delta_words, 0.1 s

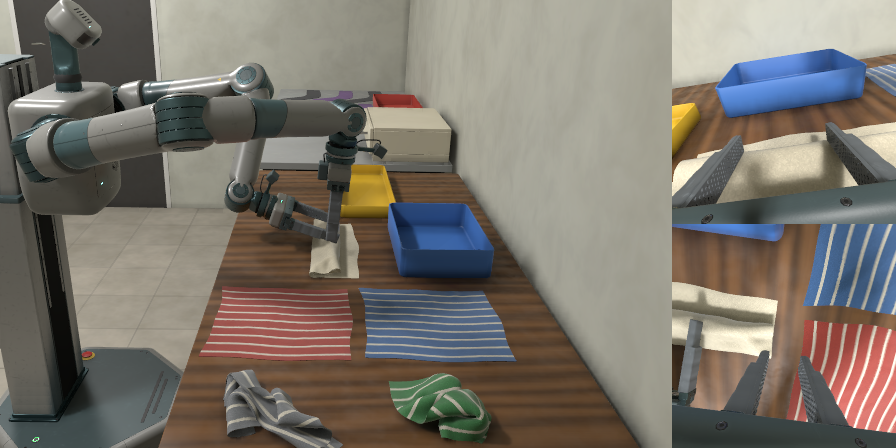R 4 548 1317, -9 100 0, 0 0 -100, 40. L 10 629 1532, 95 32 0, 0 0 -100, 110. Base. Camera 676, 1 37 93, 100 -2 0

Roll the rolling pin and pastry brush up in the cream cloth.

R right 0 L down 6 tipleft 1 B500500500
